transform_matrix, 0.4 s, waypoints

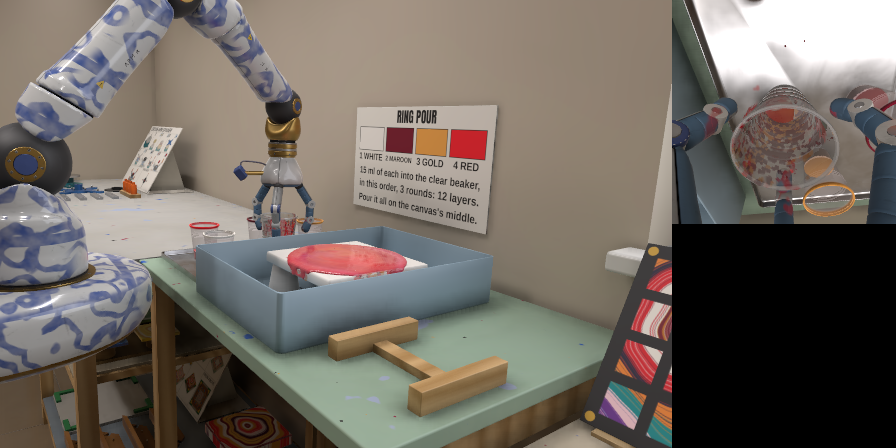R 520 95 78, -1 0 -100, 61 79 -1, 95, tips 0 -56 147, 48 28 146, -48 28 146. Base. Camera 5 -863 290, 56 81 -18, 83 -56 4
matrix: -0.795 0.607 -0.011 0.520 0.607 0.795 -0.004 0.095 0.006 -0.010 -1.000 0.078; gripper: 0.095; thumb: 0.000 -0.056 0.147; index: 0.048 0.028 0.146; middle: -0.048 0.028 0.146
base: 0.000 0.000 0.000

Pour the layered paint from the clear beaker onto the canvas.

matrix: -0.795 0.607 -0.011 0.501 0.607 0.795 -0.003 0.096 0.007 -0.010 -1.000 0.158; gripper: 0.096; thumb: 0.000 -0.057 0.147; index: 0.049 0.028 0.146
